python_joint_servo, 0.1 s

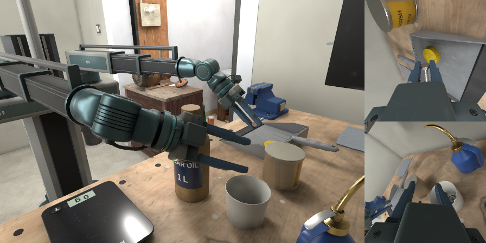R joints -7 225 236 60 -55 -21, 1020 126 161, 47 78 -41, 37 -59 -72, 43. L joints 16 135 154 -5 -45 -98, 875 416 92, 67 25 -70, -72 1 -69, 18. Torso joints 650. Camera 1222 -193 386, -70 60 -39, 66 75 -3
right.servo_j([-0.128, 0.225, 0.236, 1.055, -0.963, -0.358])
right.gripper.move(0.043)
left.servo_j([0.272, 0.135, 0.154, -0.093, -0.777, -1.708])
left.gripper.move(0.018)
torso.move(0.650)

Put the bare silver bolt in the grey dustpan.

right.servo_j([-0.121, 0.223, 0.234, 1.059, -0.968, -0.363])
left.servo_j([0.272, 0.138, 0.157, -0.089, -0.816, -1.713])
left.gripper.move(0.000)
